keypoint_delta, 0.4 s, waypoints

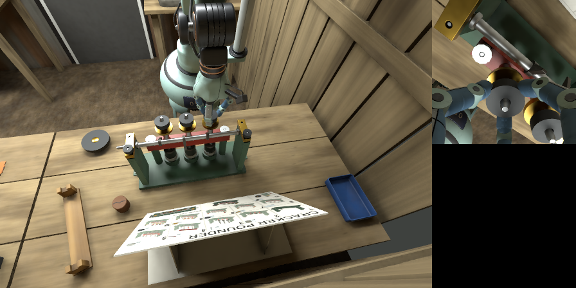R 4 449 413, 0 100 0, -93 1 -36, 33, tips 0 -22 147, 21 13 146, -23 13 146. Base. Camera 685, 3 82 57, 100 -4 0

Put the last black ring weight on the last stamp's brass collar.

R500502500504501502496501498t500498500i502502500m498502500 B500500500
